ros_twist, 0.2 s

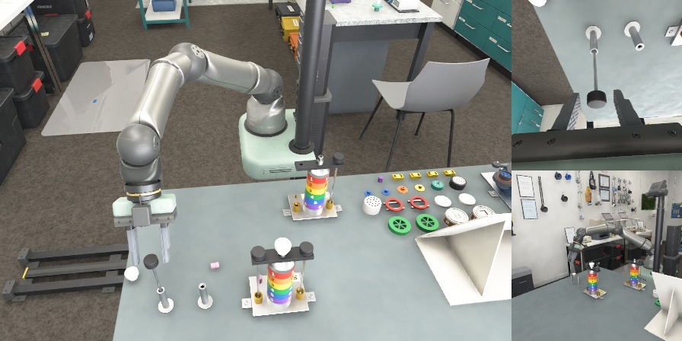R 355 691 184, 0 53 -85, -100 0 0, 47. Camera 188 1133 789, -7 -74 -66, -100 10 0

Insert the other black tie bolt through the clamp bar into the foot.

twist: {linear: {x: 0.000, y: 0.000, z: 0.000}, angular: {x: 0.00, y: 0.00, z: 0.00}}
gripper: {position: 0.007}
